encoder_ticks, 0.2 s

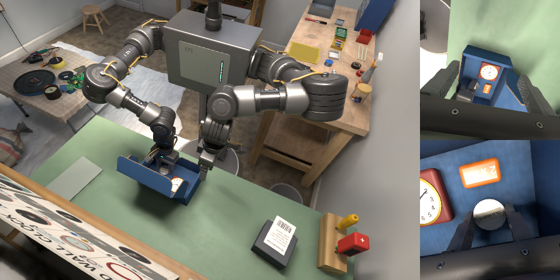R joints 95 0 -117 106 -65 -12 18, 456 -32 17, 18 -1 -98, -5 -100 0, 46. L joints 120 28 -110 114 -71 23 86, 481 178 230, 0 -7 -100, 100 1 0, 90. Torso joints 723. Base. Camera 879 313 922, -58 -20 -79, -39 92 5
3132,2044,713,3259,1305,1912,2256,46,3414,2368,801,3341,1245,2304,3029,90,723,0,0,2048

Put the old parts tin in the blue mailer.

3132,2044,713,3258,1305,1912,2255,62,3414,2368,801,3341,1245,2305,3029,90,723,0,0,2048
